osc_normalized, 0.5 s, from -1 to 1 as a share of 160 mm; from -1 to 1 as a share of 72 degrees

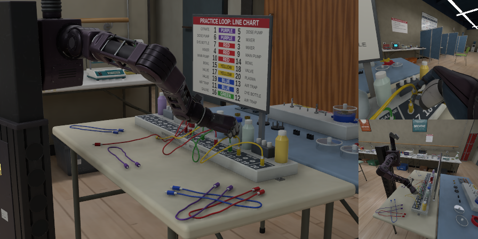R 437 -464 119, 70 5 -72, 29 -93 21, 1, tips 11 28 104, 15 46 105, 6 38 53, -9 36 47, -18 35 42. Base. Camera -779 -1458 526, 68 70 -22, 72 -70 0

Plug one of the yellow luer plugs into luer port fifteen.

[-0.043, -0.225, -0.211, 0.105, 0.035, -0.145, 1.00, -0.013, -0.030, 0.019, -0.007, 0.024, 0.018, 0.000, 0.000, 0.000, 0.000, 0.000, 0.000, 0.000, 0.000, 0.000, 0.000, 0.000, 0.000]
